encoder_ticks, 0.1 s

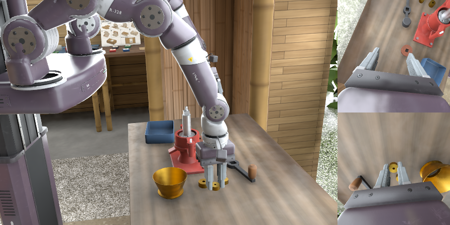R joints -5 57 38 60 1 24 -104, 494 -147 42, 0 1 -100, -95 -31 -1, 24. L joints 29 45 41 64 52 47 41, 498 284 144, 23 -52 -82, -92 -39 -1, 76. Torso joints 838. Base. Camera 453 -956 552, -9 93 -35, 100 8 -5
1989,2696,2485,2731,2059,2323,870,24,2377,2565,2518,2771,2639,2578,2519,76,838,0,0,2048

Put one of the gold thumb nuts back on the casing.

1966,2596,2503,2802,2059,2336,688,13,2377,2565,2519,2771,2639,2578,2518,76,838,0,0,2048
